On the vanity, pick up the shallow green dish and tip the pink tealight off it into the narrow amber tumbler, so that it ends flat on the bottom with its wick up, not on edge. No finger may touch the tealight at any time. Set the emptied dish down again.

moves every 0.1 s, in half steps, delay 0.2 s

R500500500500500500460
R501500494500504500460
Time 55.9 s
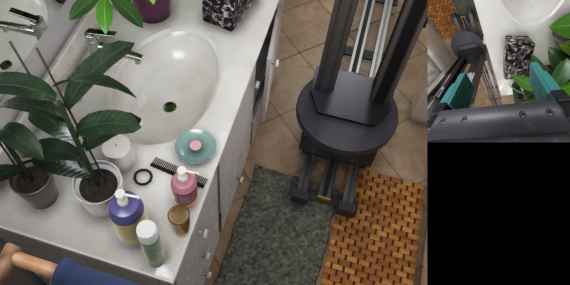C558 R515729545500600500405500533094e540680548

R501500485501512503460
R504500468502526505500
R505500448501540507460
R508500431501556510460
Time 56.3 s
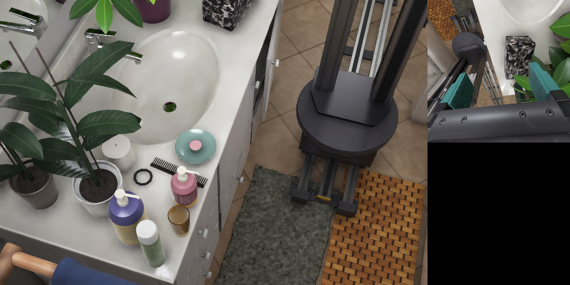C558 R515729542498600501408498540084e541680546

R508498422500566512460
R510498419499572515463
R509498421495574518500
R510498423491574520500
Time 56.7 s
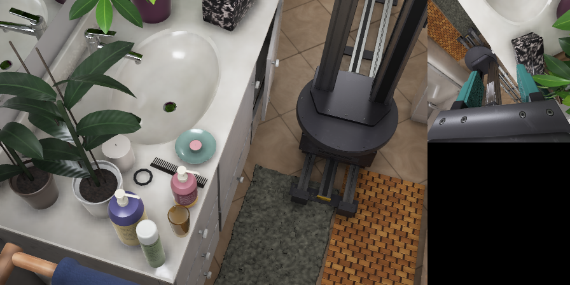C558 R517729526490599504437491577043e545680534

R510496428489572521500
R509494430486572522500
R507492433483570523500
R505492437479570523500
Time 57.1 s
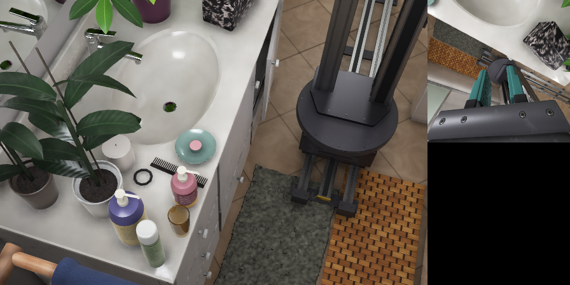C558 R518728514480598505476491597029e551680522

R506490439476568523500
R504488443473568524500
R503486445470566525500
R499484447466564525500
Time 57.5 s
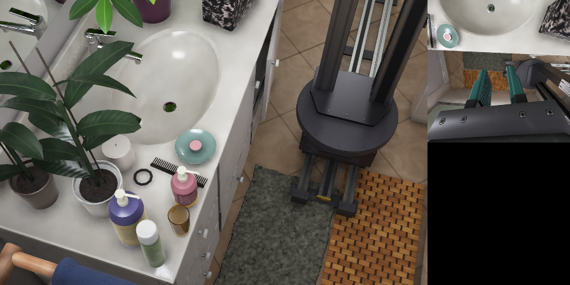C558 R519726502466594503522505597029e557680514

R498482449462562525500
R496480452458562523500
R495478454455560523500
R492476457454556523500
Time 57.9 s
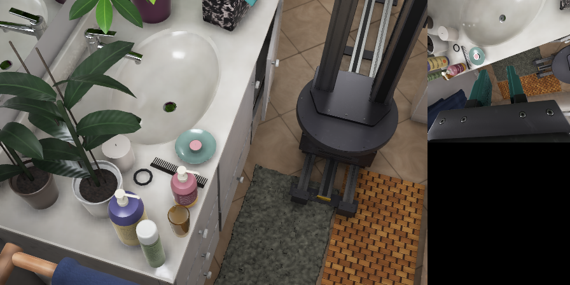C558 R519722491450587498560536571029e563680508

R491476459451554523500
R489476466451550519500
R488476473454544518500
R488480480463534514500
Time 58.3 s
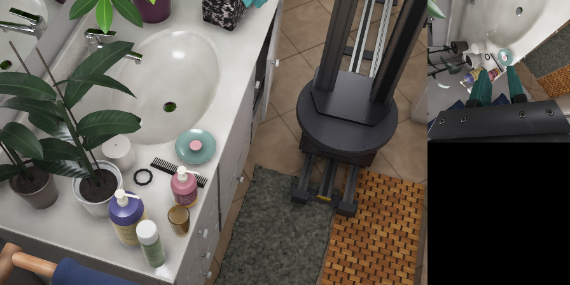C558 R518719484438578493571560537029e567680504

R491486488475522509500
R494492494485512506500
hold
hold
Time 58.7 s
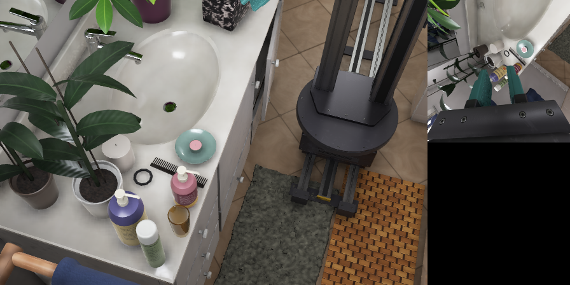C558 R516715482432572490571569512029e568680503

hold
B501500500
B509500500
B523500500
R500504496500500500500 B539500500
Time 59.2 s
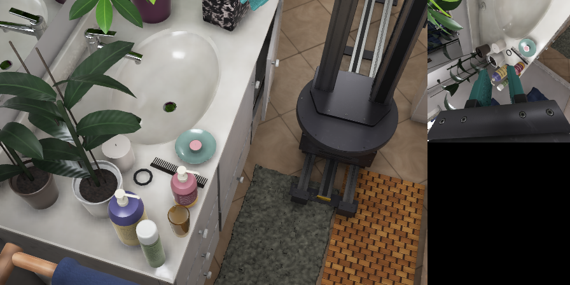C558 R515715481431572489571570511029e568680502

B552500500
B559500500
B562500500
B559501500
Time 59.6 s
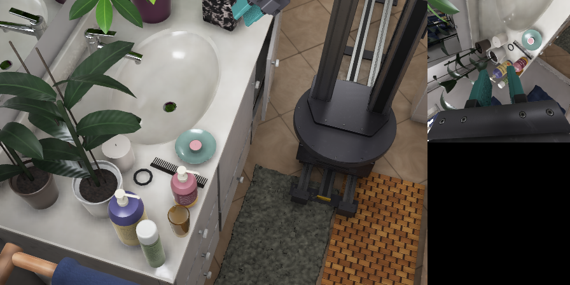C558 R508715460431572489571570511029e562680484

B551501501
B539500501
R500498504 B523499500
hold
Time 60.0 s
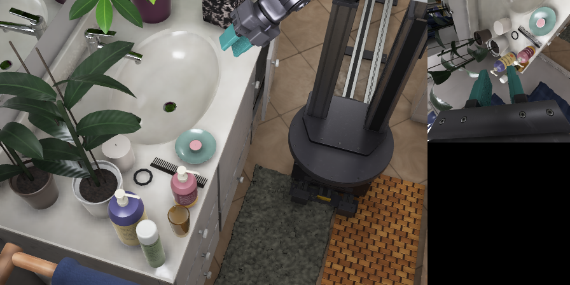C558 R502716441431572489571570511029e555680463

hold
hold
hold
hold
